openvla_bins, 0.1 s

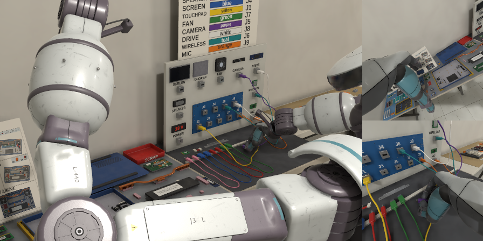R 263 111 2083, -57 72 40, 21 -34 92, 0, tips 25 44 133, 27 70 135, 9 54 85. L -246 -41 1167, -1 93 38, 63 30 -72, 119, tips 21 14 152, 30 -130 154, 6 -130 154. Base. Camera 887, 1 -93 -38

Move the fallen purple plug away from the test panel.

128 130 125 127 139 131 0 128 128 128 128 128 128 128 128 126 128 128 128 128 128 128 255 128 128 128 128 128 128 128 128 128 128 128 128
